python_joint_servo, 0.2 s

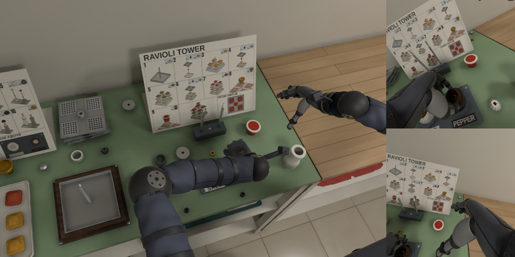R joints 102 70 -97 115 71 -56 75, 560 -262 222, 11 41 -91, 97 -26 0, 96, tips 15 -12 123, 21 106 124, 4 106 125, -13 107 122, -28 104 102. L joints 93 3 -110 97 49 -69 116, 509 -117 65, 1 -21 -98, -100 -5 0, 23, tips 15 -20 124, 16 -72 125, 6 -45 63, -10 -42 56, -22 -42 51. Torso joints 710. Base. Camera 158 266 1015, 46 -24 -85, -35 -93 7
right.servo_j([1.782, 1.224, -1.685, 2.000, 1.234, -0.974, 1.312])
right.gripper.move(0.096)
right.move_thumb(0.015, -0.012, 0.123)
right.move_index(0.021, 0.106, 0.124)
right.move_middle(0.004, 0.106, 0.125)
right.move_ring(-0.013, 0.107, 0.122)
right.move_little(-0.028, 0.104, 0.102)
left.servo_j([1.622, 0.056, -1.926, 1.701, 0.855, -1.200, 2.020])
left.gripper.move(0.023)
left.move_thumb(0.015, -0.020, 0.124)
left.move_index(0.016, -0.072, 0.125)
left.move_middle(0.006, -0.045, 0.063)
left.move_ring(-0.010, -0.042, 0.056)
left.move_little(-0.022, -0.042, 0.051)
torso.move(0.710)
base.move(0.000, 0.000, 0.000)

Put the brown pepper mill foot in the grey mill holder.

left.servo_j([1.615, 0.055, -1.936, 1.708, 0.834, -1.200, 2.026])
left.gripper.move(0.008)
left.move_thumb(0.017, -0.042, 0.118)
left.move_index(0.018, -0.051, 0.119)
left.move_little(-0.021, -0.042, 0.051)
